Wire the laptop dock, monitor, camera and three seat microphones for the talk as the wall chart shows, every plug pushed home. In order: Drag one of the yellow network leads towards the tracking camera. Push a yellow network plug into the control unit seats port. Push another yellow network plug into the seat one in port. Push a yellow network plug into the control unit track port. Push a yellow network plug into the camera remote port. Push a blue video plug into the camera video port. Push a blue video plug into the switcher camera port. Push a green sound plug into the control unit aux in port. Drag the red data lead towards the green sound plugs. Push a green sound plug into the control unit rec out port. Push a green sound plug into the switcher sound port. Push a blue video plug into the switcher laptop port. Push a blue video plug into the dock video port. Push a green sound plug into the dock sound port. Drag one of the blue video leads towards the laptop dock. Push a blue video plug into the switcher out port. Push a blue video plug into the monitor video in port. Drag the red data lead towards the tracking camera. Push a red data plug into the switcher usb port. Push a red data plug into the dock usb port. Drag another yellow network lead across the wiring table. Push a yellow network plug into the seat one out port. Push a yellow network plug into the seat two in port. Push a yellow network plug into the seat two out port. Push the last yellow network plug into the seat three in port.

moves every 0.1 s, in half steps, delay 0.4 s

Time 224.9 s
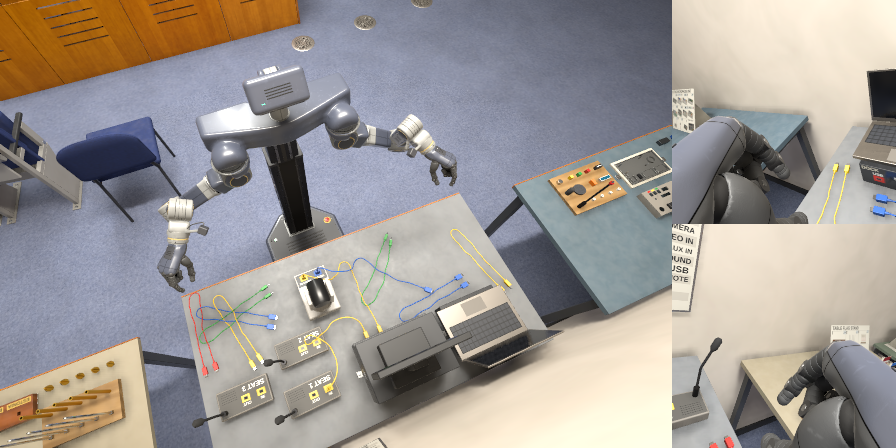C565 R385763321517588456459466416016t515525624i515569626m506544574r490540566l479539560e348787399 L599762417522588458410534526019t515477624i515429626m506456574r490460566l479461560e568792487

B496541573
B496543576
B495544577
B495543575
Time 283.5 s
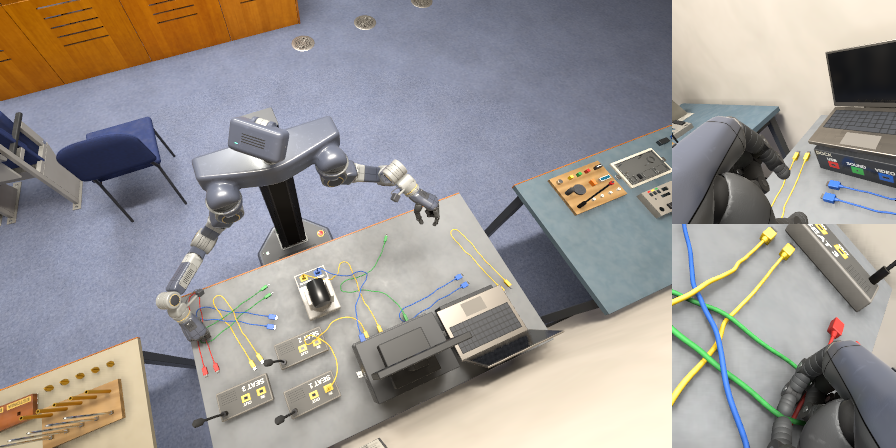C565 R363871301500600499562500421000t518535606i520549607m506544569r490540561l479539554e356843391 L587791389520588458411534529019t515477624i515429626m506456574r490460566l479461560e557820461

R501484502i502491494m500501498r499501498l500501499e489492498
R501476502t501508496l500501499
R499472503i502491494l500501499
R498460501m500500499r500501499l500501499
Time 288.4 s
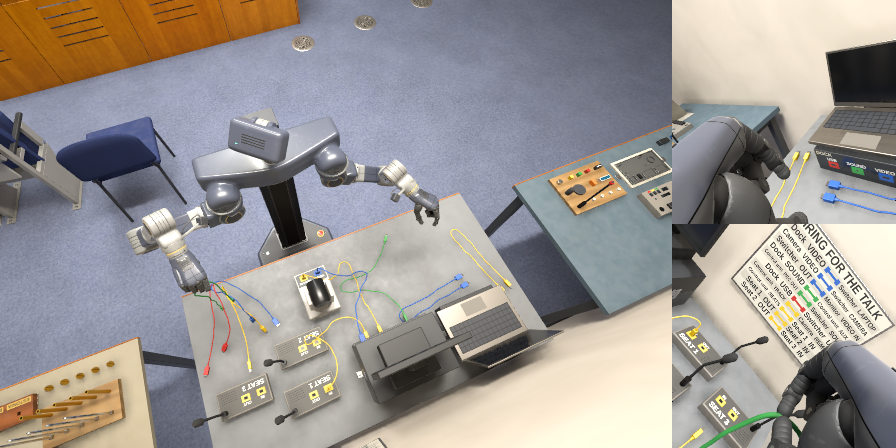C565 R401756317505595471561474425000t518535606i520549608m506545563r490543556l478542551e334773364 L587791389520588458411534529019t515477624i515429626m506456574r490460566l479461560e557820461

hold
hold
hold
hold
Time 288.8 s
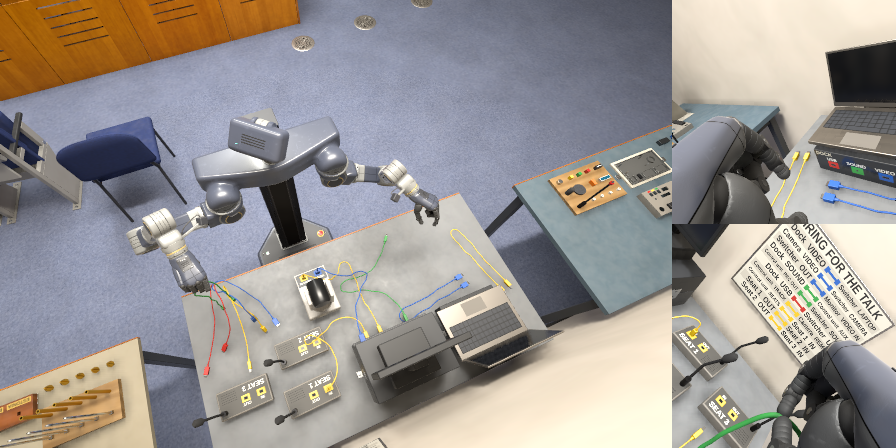C565 R401756317505595471561474425000t518535606i520549608m507545563r490543556l478542551e334773364 L587791389520588458411534529019t515477624i515429626m506456574r490460566l479461560e557820461

hold
hold
hold
hold
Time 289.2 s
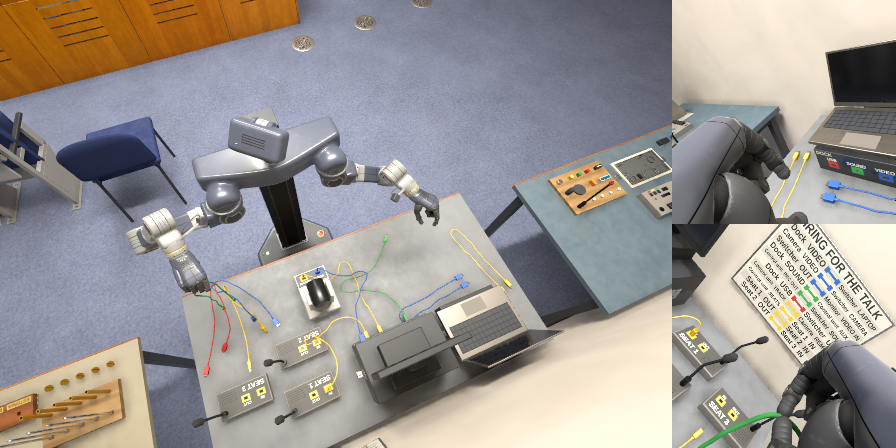C565 R401756317505595471561474425000t518535606i520549608m507545563r490543556l478542551e334774364 L587791389520588458411534529019t515477624i515429626m506456574r490460566l479461560e557820461

hold
hold
hold
hold
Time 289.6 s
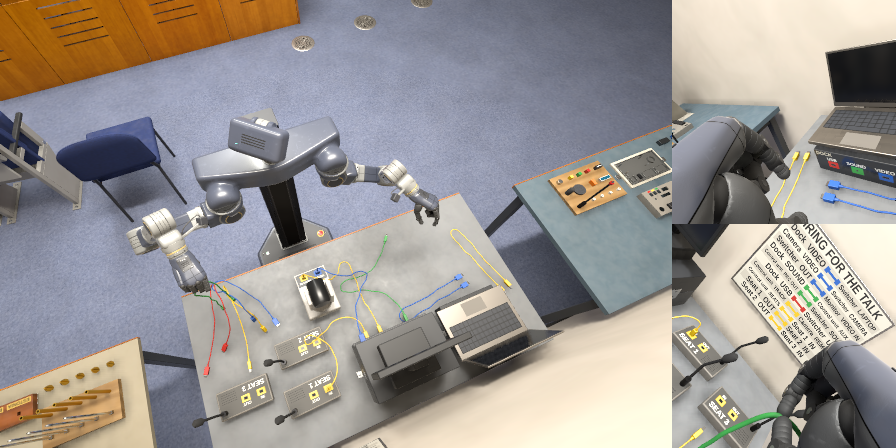C565 R401756317505595471561474425000t518535606i520549608m507545563r490543556l478542551e334773364 L587791389520588458411534529019t515477624i515429626m506456574r490460566l479461560e557820461

Re506508487
Re515518471
R500500500e521518464
R492524479e502528493
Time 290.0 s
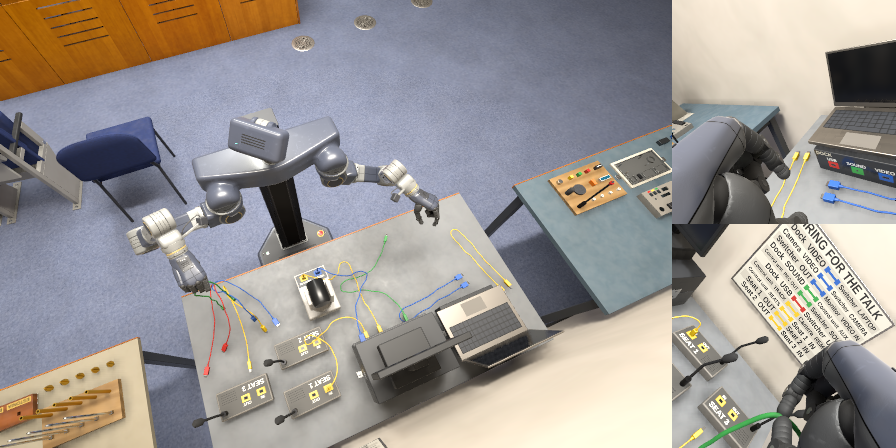C565 R401756317505595471561474425000t518535606i520549608m506545563r490543556l478542551e334773364 L587791389520588458411534529019t515477624i515429626m506456574r490460566l479461560e557820461

R483558449e483544522
R479536450e486524520
R487470477e502472499
R512466538e501468502
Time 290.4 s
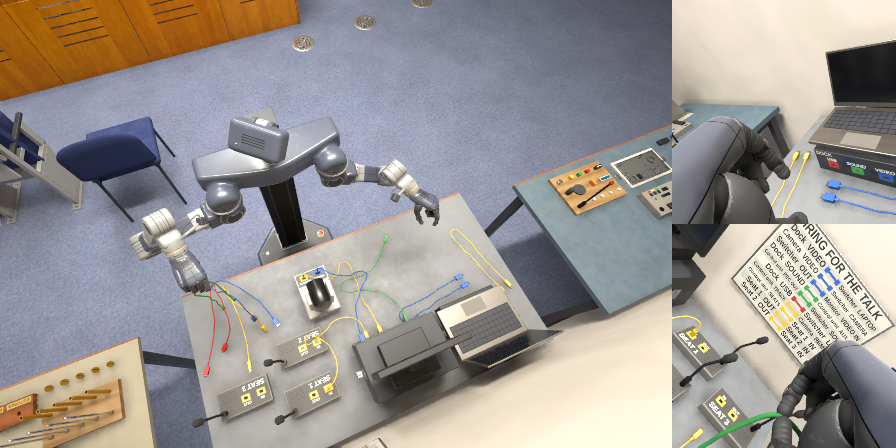C565 R401756317505595471561474425000t518535606i520549608m507545563r490543556l478542551e336776359 L587791389520588458410534529019t515477624i515429626m506456574r490460566l479461560e557820461

R538526612e484512525
R535516615
R515438556e512446487
R497426493e519442478
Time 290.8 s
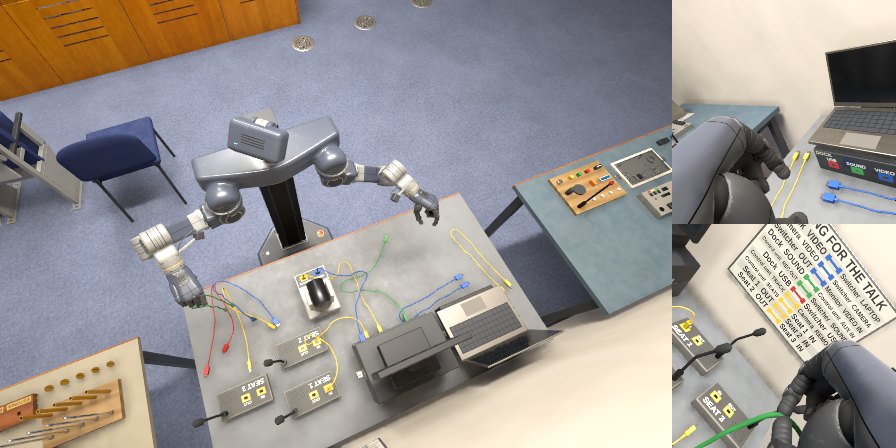C565 R397760308505596471561474425000t518535606i520549608m507545563r490543556l478542551e335779362 L587791389520588458411534529019t515477624i515429626m506456574r490460566l479461560e557820461

R484484446e503492497
R481522445e495520504
R486516475
R495500498
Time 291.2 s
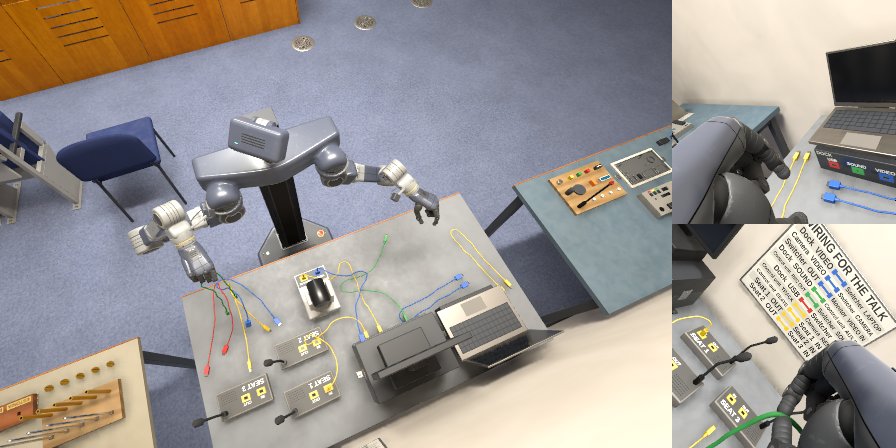C565 R403757326505595470561473425000t518535606i520549608m507545563r490543556l478542551e334774364 L587790390520588458411534529019t515477624i515429626m506456574r490460566l479461560e557820461

hold
hold
hold
hold
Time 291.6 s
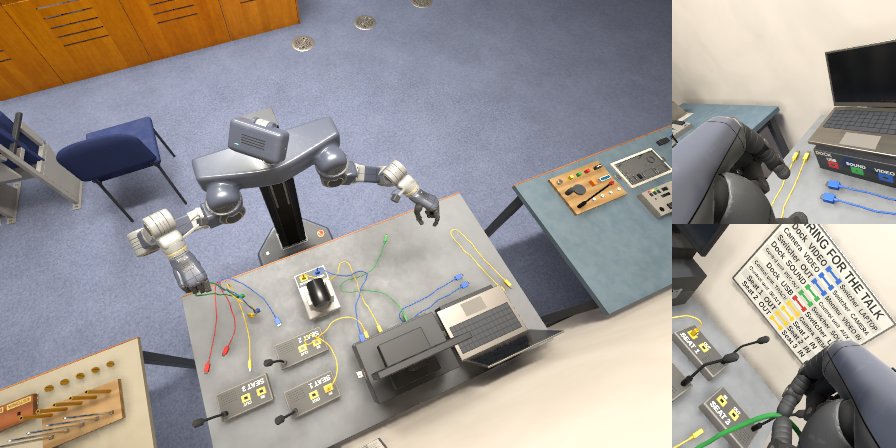C565 R401756317505596471561474425000t518535606i520549608m506545563r490543556l478542551e334774363 L587791389520588458411534529019t515477624i515429626m506456574r490460566l479461560e557820461

hold
Re509508484
Re522522462
Re531524452
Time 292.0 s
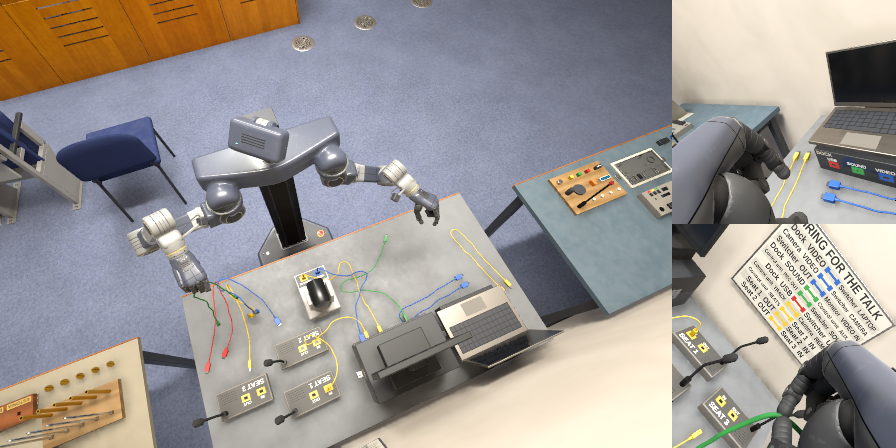C565 R401756317505595471561474425000t518535606i520549608m507545563r490543556l478542551e334774363 L587791389520588458410534529019t515477624i515429626m506456574r490460566l479461560e557820461

Re536522450
R492516486e528536461
R479562444e517578483
R473564425
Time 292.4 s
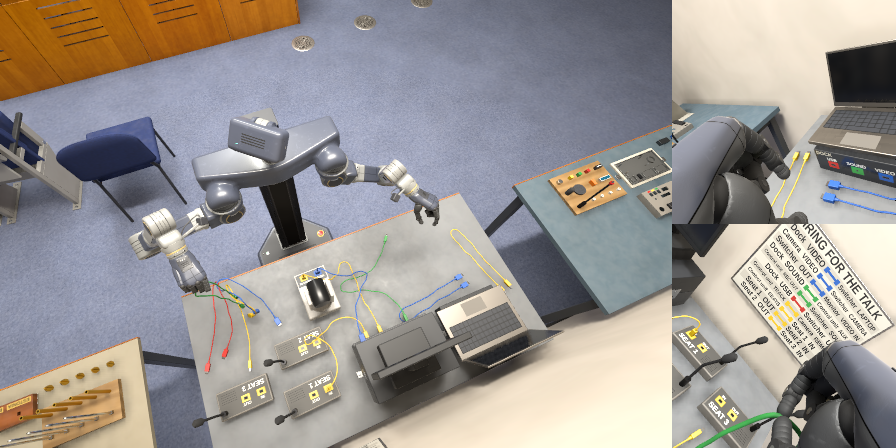C565 R401756317505595471561473425000t518535606i520549608m506545563r490543556l478542551e336776359 L587791389520588458411534529019t515477624i515429626m506456574r490460566l479461560e557820461

R482490453
R504444516
R534492600
R550552654e484524519
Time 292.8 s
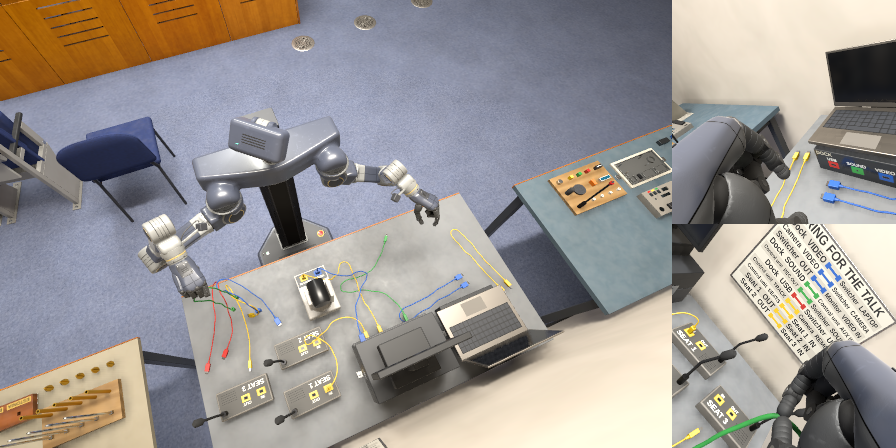C565 R399762311505595471561474425000t518535606i520549608m506545563r490543556l478542551e342787352 L587791389520588458410534529019t515477624i515429626m506456574r490460566l479461560e557820461

R534500618e489470511 Le502498499
R508408544e507398495
R482446447e509464490
R459560366e503590497
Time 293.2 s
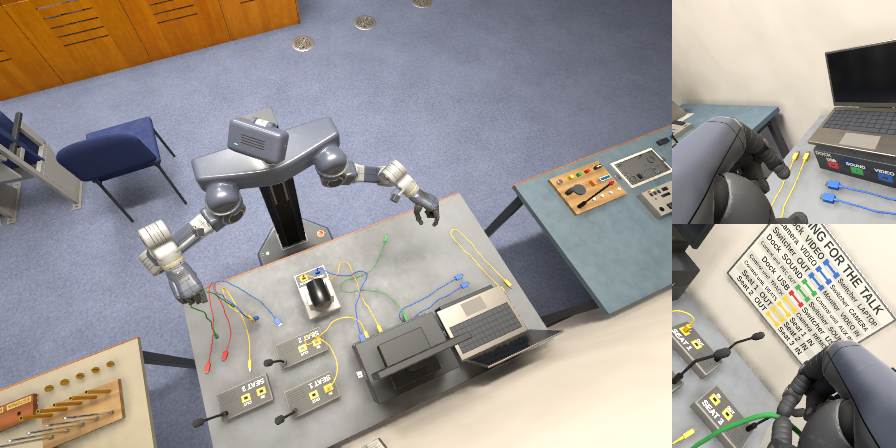C565 R400761314505595471561474425000t518535606i520549608m507545563r490543556l478542551e343785351 L587791389520588458411534529019t515477624i515429626m506456574r490460566l479461560e557820461

R452584358e504604499
R470498422e506506493
R501454515
R534502611
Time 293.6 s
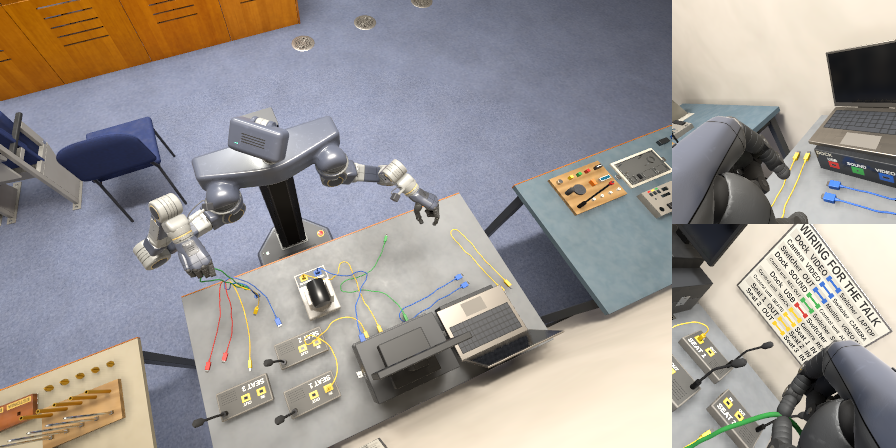C565 R403754324505595470561473425000t518535606i520549608m507545563r490543556l478542551e342777352 L587791390520588458410534529019t515477624i515429626m506456574r490460566l479461560e557820461

R549554657
R533492609e494464507 Le501502497
R508404533e503392501
R488424464e485428523
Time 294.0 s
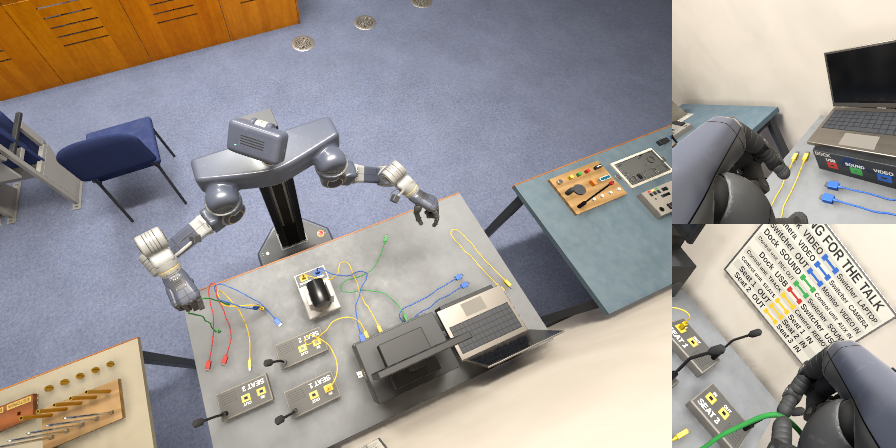C565 R397759307506596472561474425000t518535606i520549608m507545563r490543556l478542551e343784350 L587790388520588458411534529019t515477624i515429626m506456574r490460566l479461560e557820461

R477500423e463498548
R476528436e468520540
R484516474e487510518
R495504498
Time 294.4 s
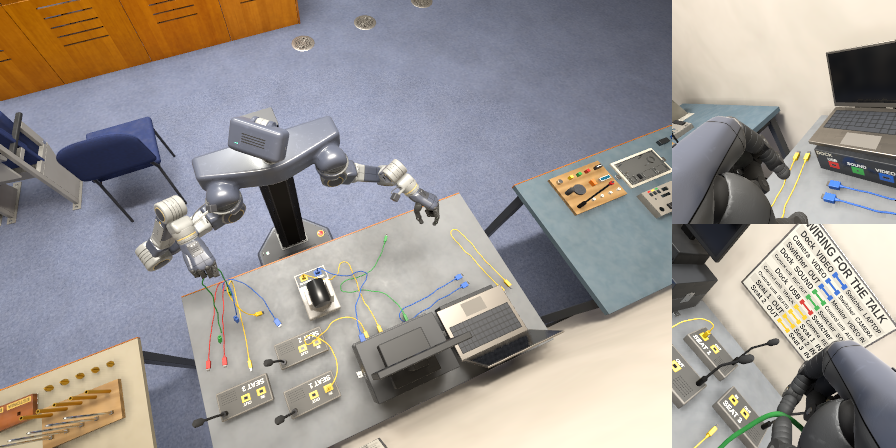C565 R404752328505595470561473425000t518535606i520549608m507545563r490543556l478542551e341773354 L587791389520588458411534529019t515477624i515429626m506456574r490460566l479461560e557820461

hold
hold
hold
hold
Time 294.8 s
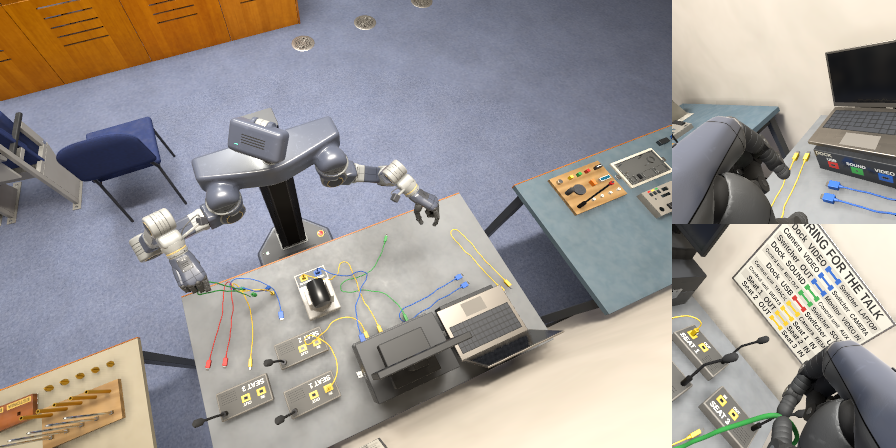C565 R400756317505596471561474425000t518535606i520549608m507545563r490543556l478542551e336776359 L587791389520588458411534529019t515477624i515429626m506456574r490460566l479461560e557820461

hold
hold
hold
hold
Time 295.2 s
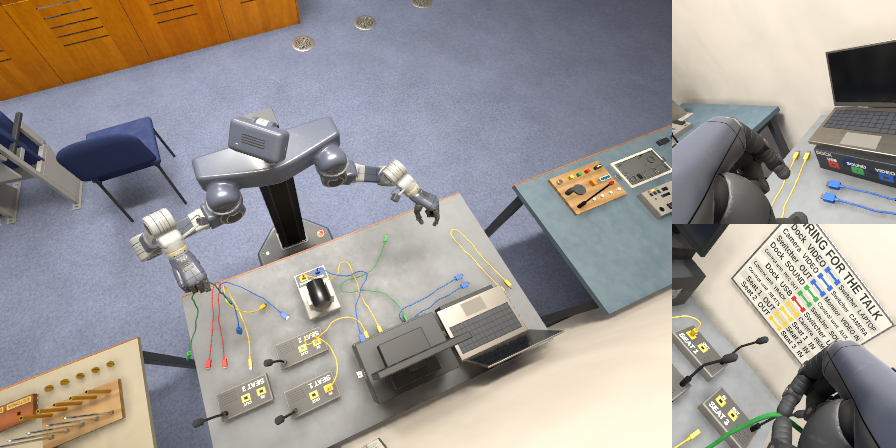C565 R401756317505595471561474425000t518535606i520549608m507545563r490543556l478542551e336776359 L587791389520588458410534529019t515477624i515429626m506456574r490460566l479461560e557820461

hold
hold
hold
hold
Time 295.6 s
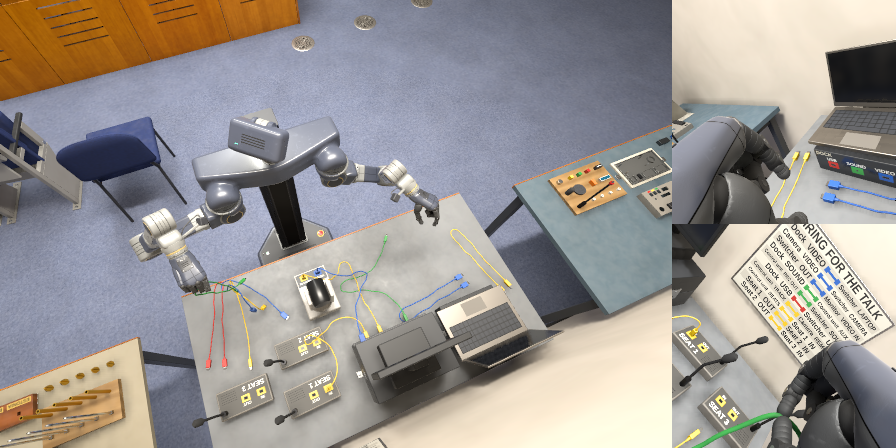C565 R401756317505595471561474425000t518535606i520549608m507545563r490543556l478542551e336776359 L587791389520588458411534529019t515477624i515429626m506456574r490460566l479461560e557820461

hold
hold
hold
hold
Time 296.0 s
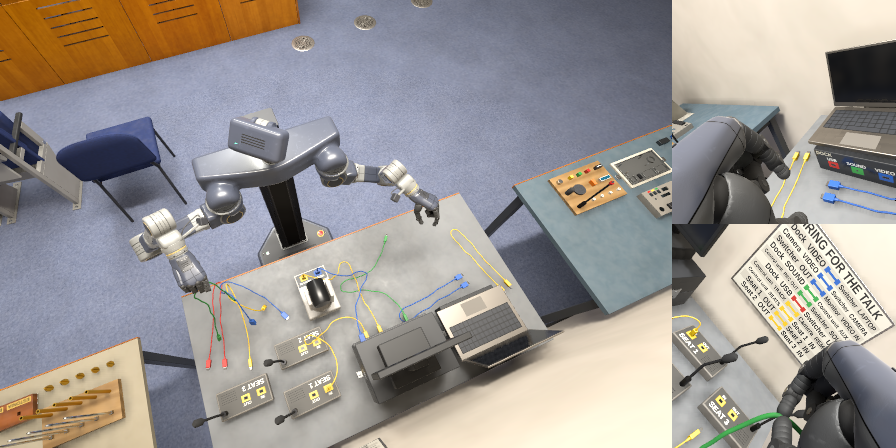C565 R401756317505595471561474425000t518535606i520549608m507545563r490543556l478542551e336776359 L587791389520588458411534529019t515477624i515429626m506456574r490460566l479461560e557820461

hold
hold
hold
hold
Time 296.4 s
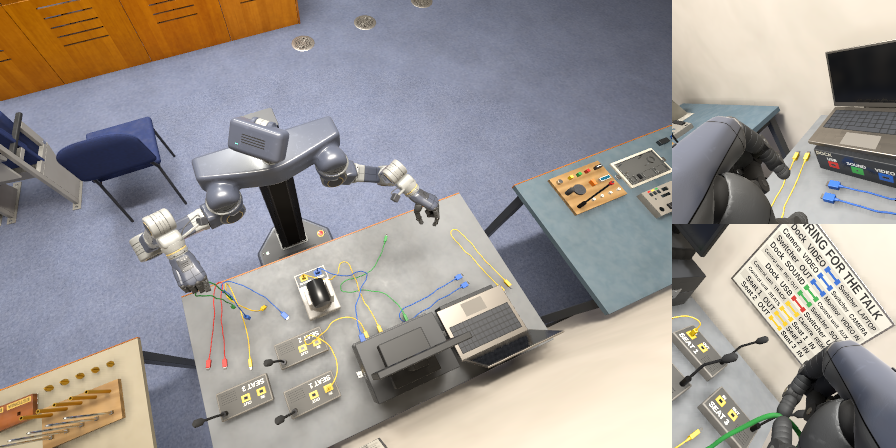C565 R401756317505595471561474425000t518535606i520549608m507545563r490543556l478542551e336776359 L587791389520588458411534529019t515477624i515429626m506456574r490460566l479461560e557820461

hold
hold
hold
hold
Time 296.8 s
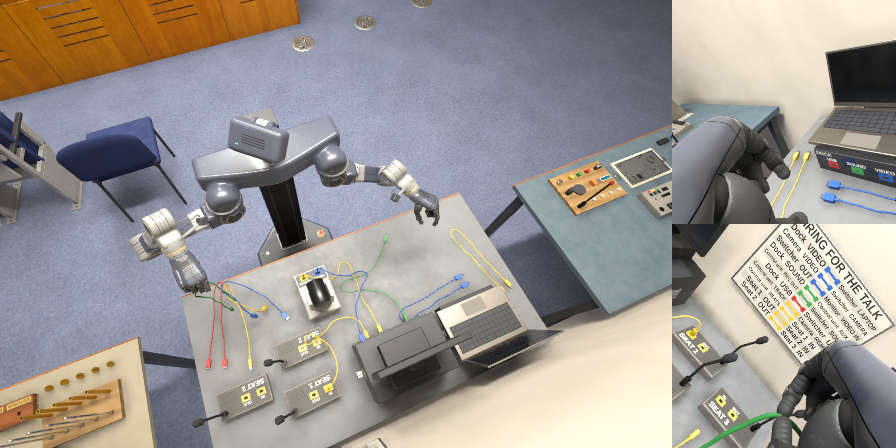C565 R401756317505595471561474425000t518535606i520549608m507545563r490543556l478542551e336776359 L587791389520588458411534529019t515477624i515429626m506456574r490460566l479461560e557820461

hold
hold
hold
hold
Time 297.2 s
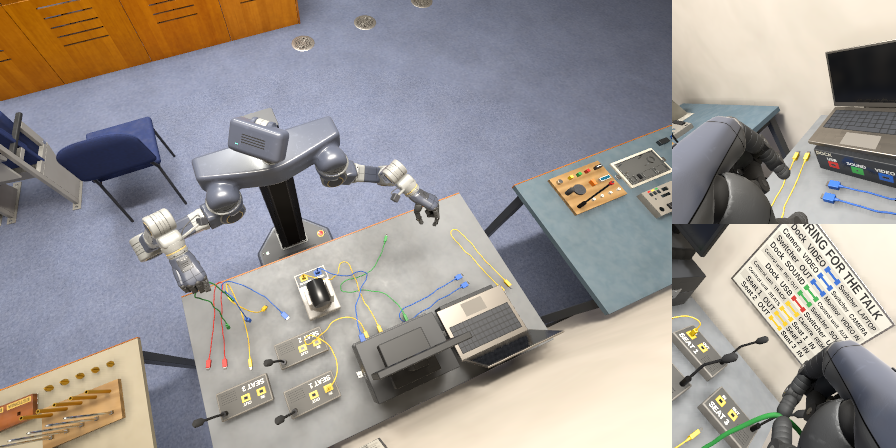C565 R401756317505595471561474425000t518535606i520549608m507545563r490543556l478542551e336776359 L587791389520588458411534529019t515477624i515429626m506456574r490460566l479461560e557820461

hold
hold
hold
hold
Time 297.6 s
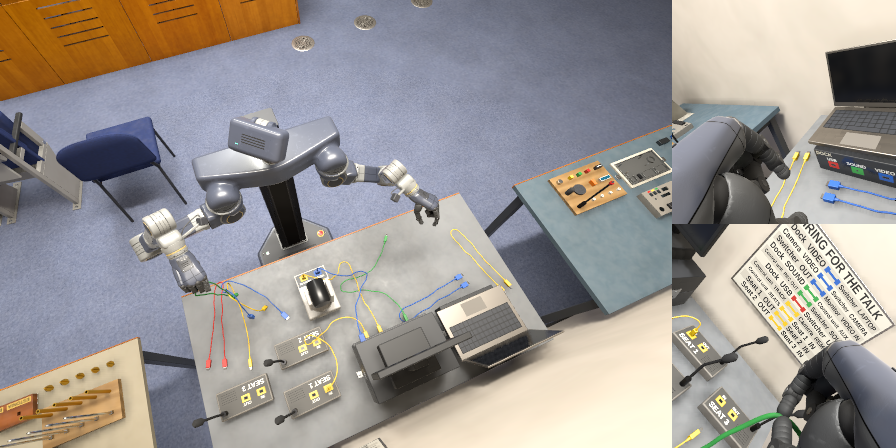C565 R401756317505595471561474425000t518535606i520549608m507545563r490543556l478542551e336776359 L587791389520588458411534529019t515477624i515429626m506456574r490460566l479461560e557820461

hold
hold
hold
Re512512481
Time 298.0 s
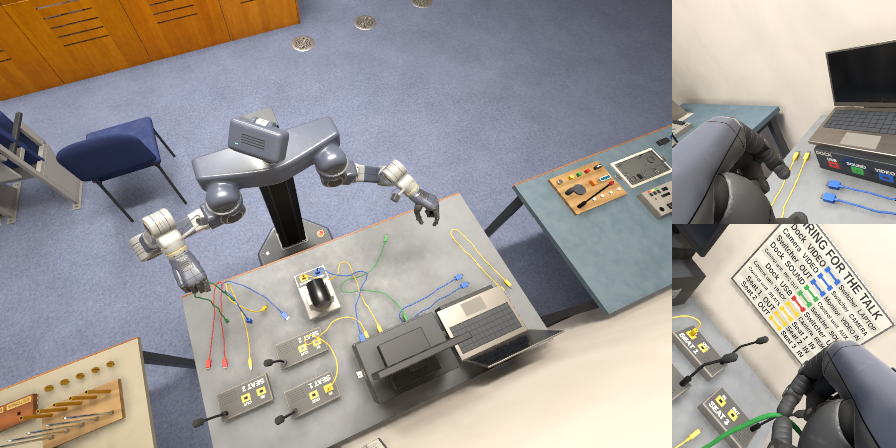C565 R401756317505595471561474425000t518535606i520549608m507545563r490543556l478542551e336776359 L587791389520588458411534529019t515477624i515429626m506456574r490460566l479461560e557820461

Re523518465
R516500496e535516452
R574504476e557494436
R625500459e575470427
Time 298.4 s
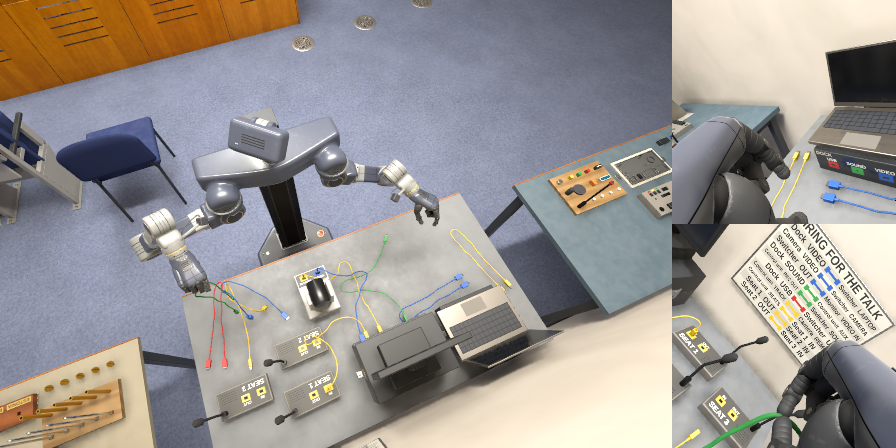C565 R401756317505595471561474425000t518535606i520549608m507545563r490543556l478542551e336776359 L587791389520588458411534529019t515477624i515429626m506456574r490460566l479461560e557820461

R600484470e565462445
R542480493e533478475
hold
hold
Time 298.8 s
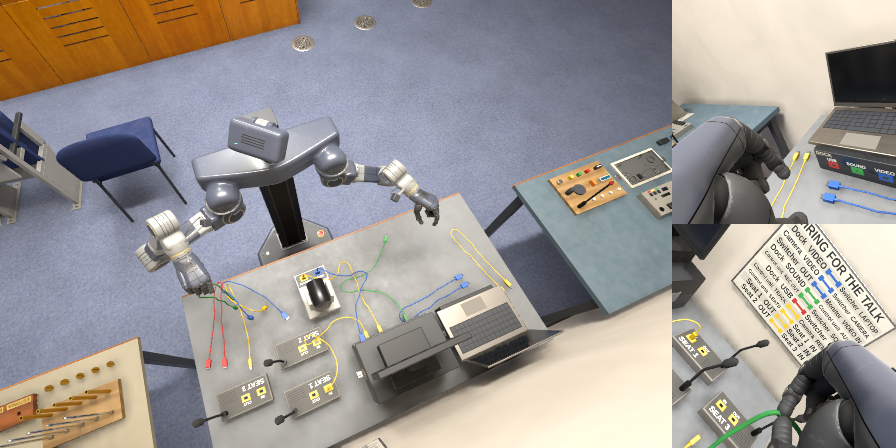C565 R407757315506595471561473425000t518535606i520549608m507545563r490543556l478542551e344778349 L587790389520588458411534529019t515477624i515429626m506456574r490460566l479461560e558820461

hold
hold
hold
hold
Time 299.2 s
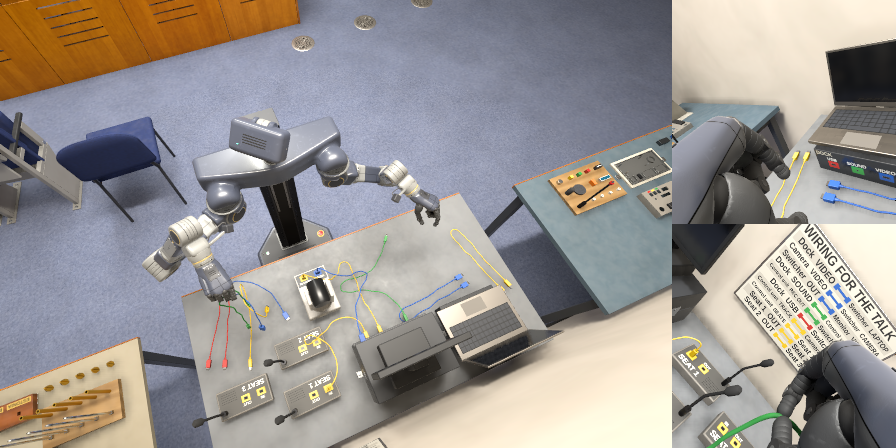C565 R421754311505596471561474425000t518535606i520549608m507545563r490543556l478542551e353773342 L587791389520588458410534529019t515477624i515429626m506456574r490460566l479461560e557820461

hold
hold
hold
hold
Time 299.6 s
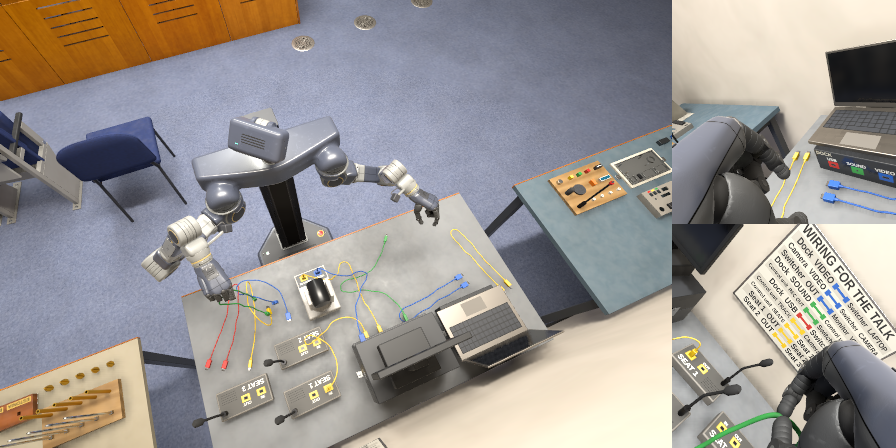C565 R420754310505595471561474425000t518535606i520549608m507545563r490543556l478542551e353773342 L587791389520588458410534529019t515477624i515429626m506456574r490460566l479461560e557820461

hold
hold
hold
hold
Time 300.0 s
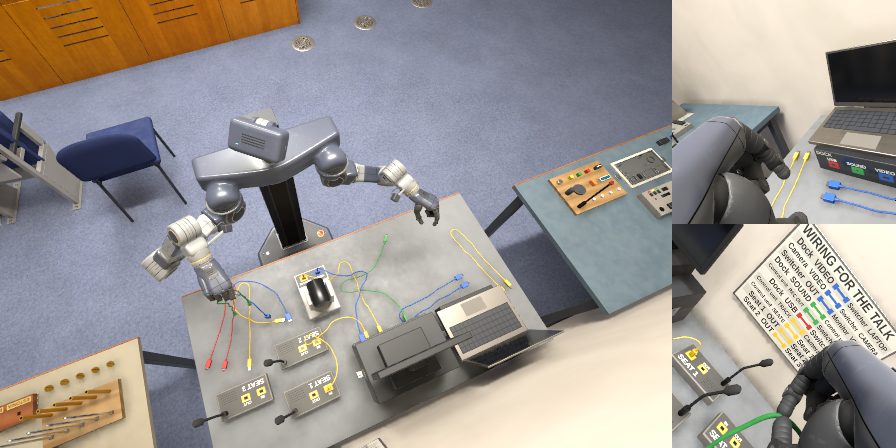C565 R420754311505595471561474425000t518535606i520549608m507545563r490543556l478542551e353773342 L587791389520588458411534529019t515477624i515429626m506456574r490460566l479461560e557820461

hold
hold
hold
hold
